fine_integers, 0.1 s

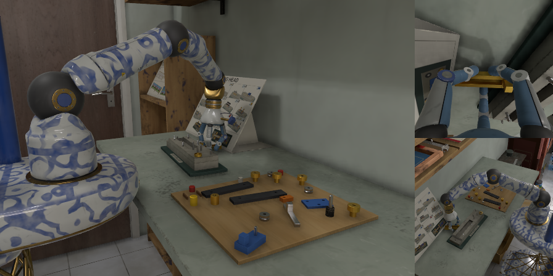R 571 283 20, -8 0 -100, -99 14 7, 30, tips 0 -20 146, 16 9 145, -27 15 147. Base. Camera 39 -784 351, 42 87 -24, 90 -44 -1
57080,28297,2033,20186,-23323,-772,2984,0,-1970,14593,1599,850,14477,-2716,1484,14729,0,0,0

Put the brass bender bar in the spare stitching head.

57131,28327,2598,21214,-22835,-623,1400,0,-970,14093,499,250,13877,-716,384,13829,0,1,0
